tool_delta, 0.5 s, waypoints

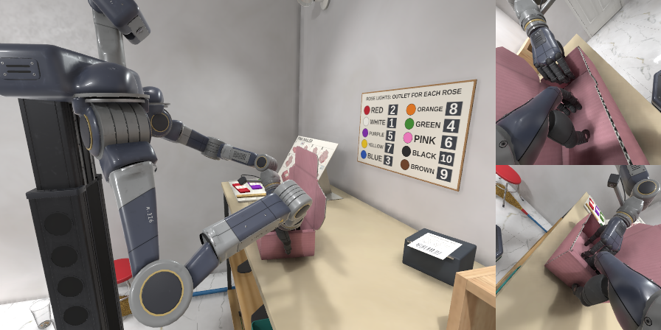R 103 386 646, 20 97 10, -13 -7 99, 6, tips 15 41 122, 20 62 124, 4 62 124, -12 61 121, -28 62 108. L 93 396 785, 8 100 2, -25 0 97, 44, tips 15 -18 125, 21 -76 125, 4 -78 125, -13 -78 121, -27 -80 109. Base. Camera 414, 0 21 98, 100 2 0

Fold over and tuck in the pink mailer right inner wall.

R499500499474500501494t505528485i500483493m500490495r501494498l500499500 L501505515498500501514t498511500i501495501m500500500l500500500 B500500500
